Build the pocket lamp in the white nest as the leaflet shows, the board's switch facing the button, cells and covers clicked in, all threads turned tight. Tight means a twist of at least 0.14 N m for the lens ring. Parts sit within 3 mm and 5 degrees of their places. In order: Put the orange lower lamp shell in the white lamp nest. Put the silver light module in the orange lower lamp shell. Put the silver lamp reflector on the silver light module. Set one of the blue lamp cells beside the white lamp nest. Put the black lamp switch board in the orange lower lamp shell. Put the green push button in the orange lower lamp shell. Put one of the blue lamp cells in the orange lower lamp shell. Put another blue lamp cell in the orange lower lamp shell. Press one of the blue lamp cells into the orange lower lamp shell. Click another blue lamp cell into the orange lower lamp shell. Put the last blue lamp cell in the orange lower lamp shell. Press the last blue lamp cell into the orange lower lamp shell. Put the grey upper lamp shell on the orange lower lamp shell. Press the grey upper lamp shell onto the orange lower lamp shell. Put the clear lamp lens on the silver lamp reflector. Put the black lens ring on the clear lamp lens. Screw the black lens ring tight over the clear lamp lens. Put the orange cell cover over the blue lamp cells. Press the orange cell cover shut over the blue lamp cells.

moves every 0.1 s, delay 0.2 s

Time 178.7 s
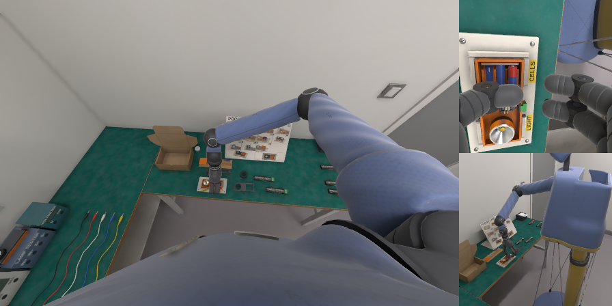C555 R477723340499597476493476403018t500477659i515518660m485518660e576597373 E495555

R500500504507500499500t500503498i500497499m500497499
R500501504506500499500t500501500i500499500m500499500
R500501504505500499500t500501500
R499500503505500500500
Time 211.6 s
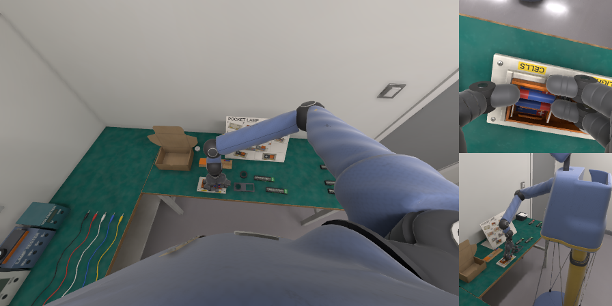C555 R478729343499600501400499492030t500472659i515520658m485529661e577608369 E495555

Rt500499500i500501500m500501500
Rt500498500i500502500m500502500
Rt500496500i500504500m500504500
Rt500496500i500504500m500504500
Rt500496500m500501500
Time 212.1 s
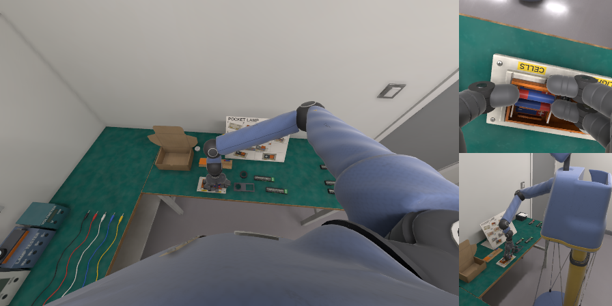C555 R478730343499600501400499492032t500471659i515521658m485529661e578608369 E495555

Rt500497501
Rt500497501
hold
hold
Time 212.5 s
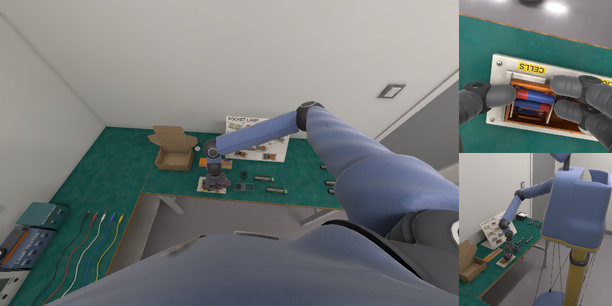C555 R478730343499600501400499492039t500467659i515525658m485532661e578608368 E495555

R499498499
R499496499
R499494499t500500501i500502500
R500494500500501500500t500502500i500504501m500499500e502495502
R500496502500506500500i500505501e503496501
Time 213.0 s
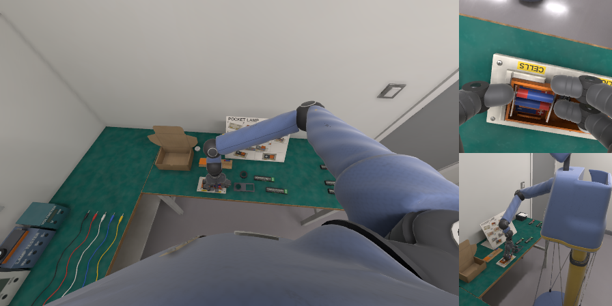C555 R478729343499600501400499492040t500465659i515525658m485532661e578608369 E495555

R499498504500510500500t500502499i500504501m500499499
R499499505500512500500i500502501
R500499505500513500500
R500499505500512500500
